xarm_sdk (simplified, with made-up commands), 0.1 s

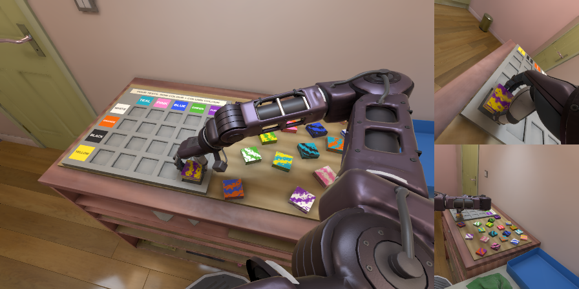R 402 -135 941, 0 0 -100, 69 72 0, 47, tips 13 9 104, 20 68 105, 6 68 105, -8 35 47, -18 35 43. Base. Head -31 50. Camera 117 -43 1383, 56 -34 -76, -52 -86 0
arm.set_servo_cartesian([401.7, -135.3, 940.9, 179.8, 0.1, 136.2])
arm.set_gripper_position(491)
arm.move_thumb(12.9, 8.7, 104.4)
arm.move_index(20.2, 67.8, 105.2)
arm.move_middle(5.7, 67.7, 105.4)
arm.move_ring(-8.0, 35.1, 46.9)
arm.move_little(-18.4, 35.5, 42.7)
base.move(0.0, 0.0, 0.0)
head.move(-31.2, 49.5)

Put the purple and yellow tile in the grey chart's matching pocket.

arm.set_servo_cartesian([402.8, -135.4, 931.3, 179.8, 0.1, 136.4])
arm.set_gripper_position(335)
arm.move_thumb(13.9, 28.0, 101.5)
arm.move_index(19.5, 58.2, 104.2)
arm.move_middle(5.4, 56.9, 103.2)
arm.move_ring(-8.0, 35.2, 46.8)
arm.move_little(-18.1, 35.5, 42.6)
